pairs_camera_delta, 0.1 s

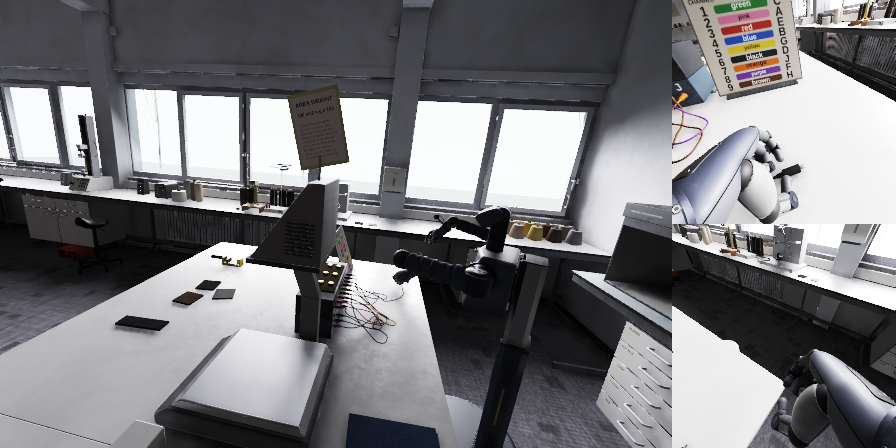R 597 130 1839, -52 85 9, -8 -15 99, 7, tips 17 32 106, 18 63 108, 6 43 74, -10 40 66, -22 39 60. L 400 361 1736, -2 74 67, 99 9 -8, 11, tips 18 -29 106, 18 -66 108, 7 -44 74, -10 -40 66, -22 -39 59. Base. Camera 761, 7 -97 -25

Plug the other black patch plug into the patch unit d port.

R: position x=+0 y=+0 z=+0 grip=+1 thumb thumb_x=+0 thumb_y=+0 thumb_z=+0 index index_x=+0 index_y=+0 index_z=+0 middle middle_x=+0 middle_y=+0 middle_z=+0 ring ring_x=+0 ring_y=+0 ring_z=-1 little little_x=+0 little_y=+0 little_z=+0 | L: position x=-1 y=+10 z=+5 rotation rx=+0.2 ry=+0.0 rz=+0.1 grip=-1 thumb thumb_x=+0 thumb_y=+0 thumb_z=+0 index index_x=+0 index_y=+0 index_z=+0 middle middle_x=+0 middle_y=+1 middle_z=+0 ring ring_x=+0 ring_y=+0 ring_z=+0 little little_x=+0 little_y=+0 little_z=+0 | base forward=+0 left=+0 turn_left=+0.0
